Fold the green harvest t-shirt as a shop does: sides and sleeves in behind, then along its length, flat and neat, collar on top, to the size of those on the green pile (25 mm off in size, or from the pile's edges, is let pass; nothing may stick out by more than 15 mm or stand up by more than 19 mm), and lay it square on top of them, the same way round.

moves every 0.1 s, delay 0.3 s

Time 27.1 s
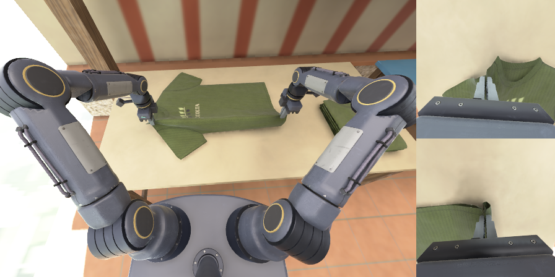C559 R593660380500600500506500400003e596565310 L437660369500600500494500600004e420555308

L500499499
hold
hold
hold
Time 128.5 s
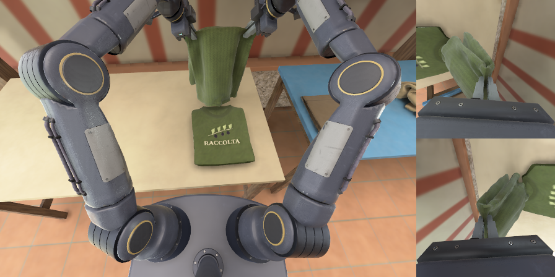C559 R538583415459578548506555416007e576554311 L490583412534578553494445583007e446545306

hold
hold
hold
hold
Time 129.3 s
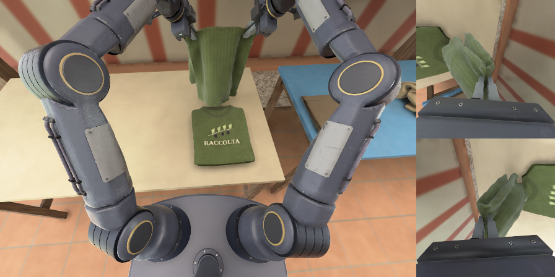C559 R538583415459578548506555416007e576554311 L490583412534578553494445584007e446545306

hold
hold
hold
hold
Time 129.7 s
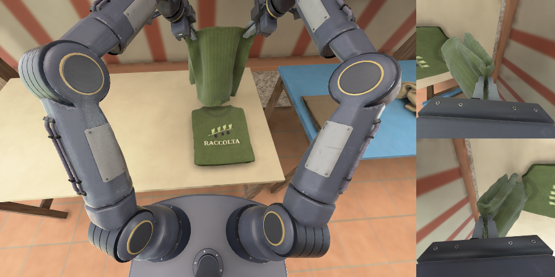C559 R538583415459578548506555416007e576554311 L490583412534578553494445584007e446545306

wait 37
R500500506501500501500 L500501506502500500500
R500502514503500501500 L500503514503500500500
R500505516504500501500 L499506516503500500500
R499506513504500501500 L499506514503500500500
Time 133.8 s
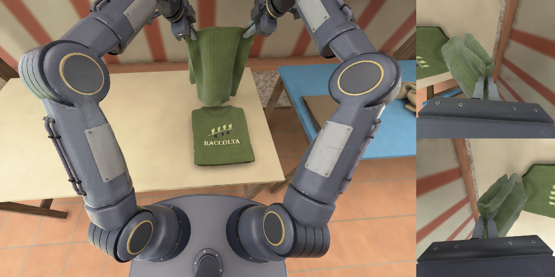C559 R538583415459578548506555416007e576554311 L490583412534578553494445584007e446545306

R499506510503501500500 L499506510503500500500
R500507507503501500500 L499508507503500500500
R500511503 L500510503
R501513499 L500512499
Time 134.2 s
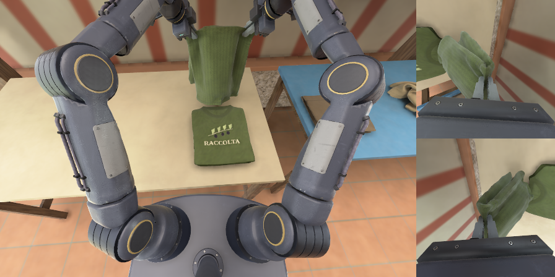C559 R537586422458575551506559419007e574559316 L490586419534575557494442581007e447549311

R501514493 L501514494501500500500
R501514489 L501515490e499495494
R501512486 L501512487e499494492
R500509485 L500509485500501500500e497494493
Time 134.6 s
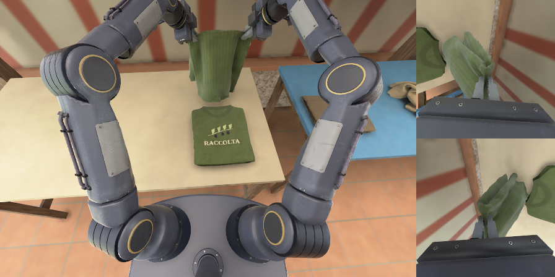C559 R538590424459574553505560420007e576559316 L490590420533574558494440580007e447549311

R501507483 L500507483
R501505481499500500500 L501506481499500500500
R502504479 L501504479499500500500
R501504477499501500500 L501504478499501500500
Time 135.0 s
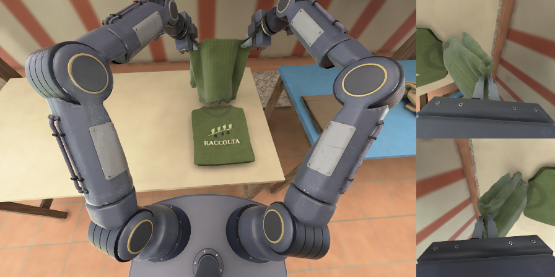C559 R538597418459574553505560420007e582555309 L491597415534574558495440580007e445545306

R501504475499501500500 L501504476
R501504475498500500500 L501504475498500500500
R501504476 L501504475
R502505476498500500500 L501505476498500500500
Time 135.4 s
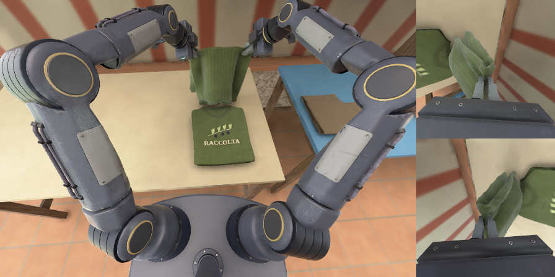C559 R539599409459575552505559419007e585550302 L492599406534575557495441581007e443541299

R501505476 L501506476
R501507477499500500500 L501507477499500500500
R501508479499500500500 L501508479499500500500
R501509479498500500500 L501509479498500500500
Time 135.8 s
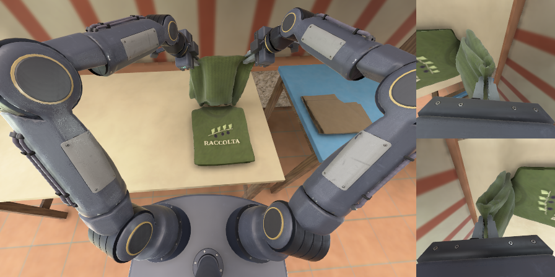C559 R539601400459576550505557418007e587547296 L492601397534576555495443582007e441538295

R501510480 L500510480
R500511480499500500500 L501511480499501500500
R501511480499500500500 L501511480499501500500
R501512480 L501512480499500500500
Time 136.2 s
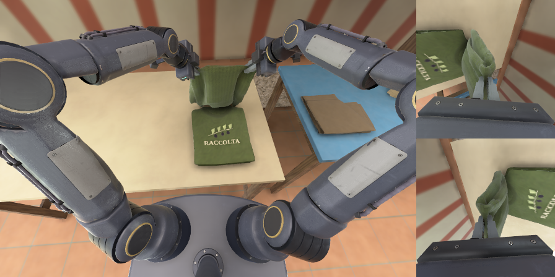C559 R540605390460578548505555416007e588543288 L493606387534578553494445583007e440535288

R501512481499500500500 L500512481498500500500
R501512482498500500500 L501512481
R501512483 L501512482
R501512483499500500500 L501512483499500500500
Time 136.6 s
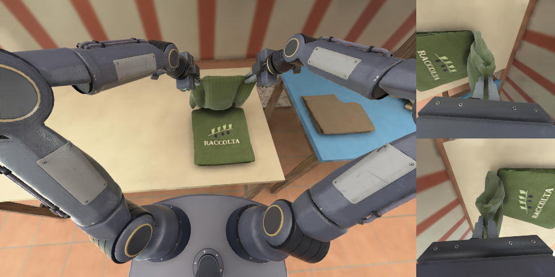C559 R540610383460578548505554416007e589542284 L493611380534578552495446584007e439534285

R500511483 L500512483
R500511484499500500500 L501512483499500500500
R501512484 L501511484499500499500
R501511485499500500500 L500511486499500500500
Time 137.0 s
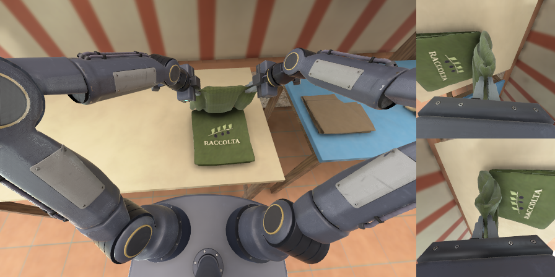C559 R541616375460579546505552415007e590540280 L494616372534579551495448585007e438533283

R501511485 L500511486499501500500
R500511486499500500500 L501511486499501500500
R500511487 L500511486499500500500
R501510488499500500500 L500511487499500500500
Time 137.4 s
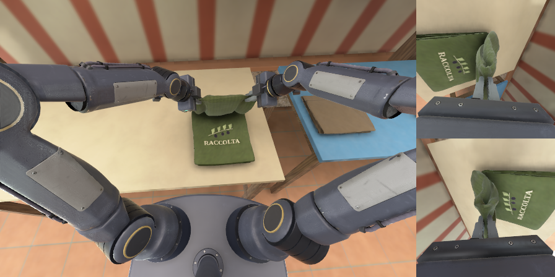C559 R541622368460580544505550414007e590539276 L494622365534580549495449586007e438533281

R501509488 L500510489
R500509489499500500500 L500509489499500500500
R500509490 L501509489
R501508491 L500508491
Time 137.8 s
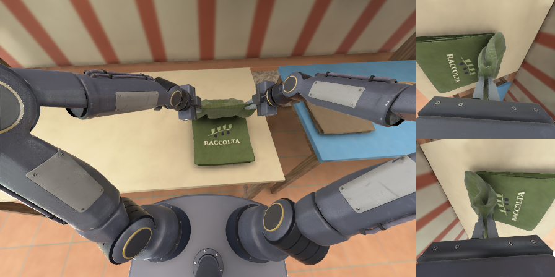C559 R542627363460581543505549413007e591539275 L494627360534581548495451587007e439532281

R500504494 L500504494
hold
hold
hold
